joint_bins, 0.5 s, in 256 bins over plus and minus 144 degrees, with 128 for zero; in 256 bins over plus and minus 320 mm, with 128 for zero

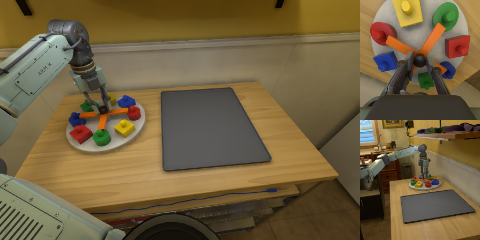R joints -69 103 79 87 -103 -102 124, 724 220 957, 0 0 -100, -57 82 0, 30. Torso joints 616. Base. Head -7 45. Camera 236 -10 1347, 70 -9 -71, -13 -99 0

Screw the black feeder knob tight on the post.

125 129 127 133 126 128 126 158 128 128 128 128 128 128
